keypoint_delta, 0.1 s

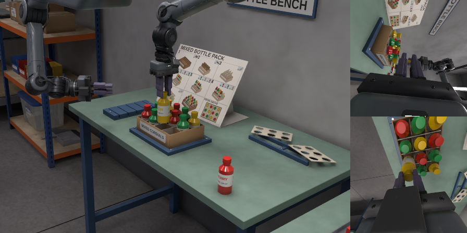R -29 502 1498, 0 100 0, 79 0 61, 25. L -247 535 1630, 100 0 5, 0 -100 0, 14. Base. Camera 704, 1 37 93, 100 -3 0

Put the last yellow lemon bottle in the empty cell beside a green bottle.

R499520499508500507493500495 B500500500
